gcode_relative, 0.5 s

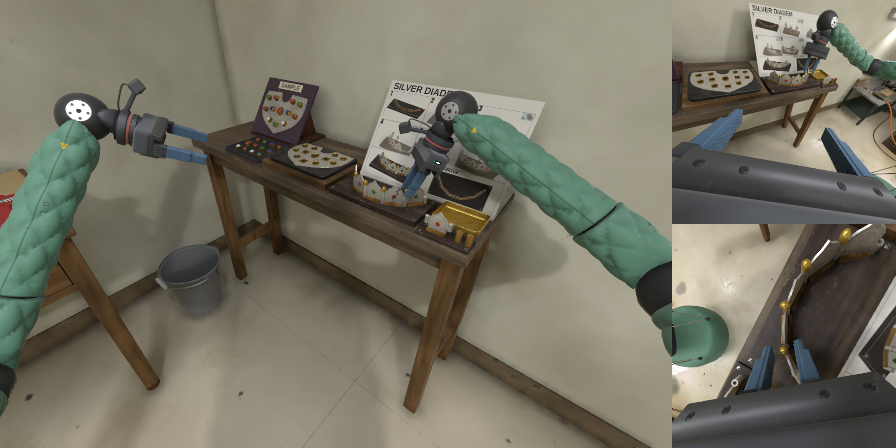R 857 -134 67, -3 38 -92, 100 7 0, 29. L 790 348 194, 34 -85 -39, -93 -35 -4, 110. Camera 151 7 449, 82 5 -58, 6 -100 0

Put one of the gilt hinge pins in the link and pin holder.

T1 G91 G1 X-0.3 Y-0.5 Z1.5 A-0.1 B0.1 C0.5 S8.5
T2 G91 G1 X0.0 Y0.1 Z0.0
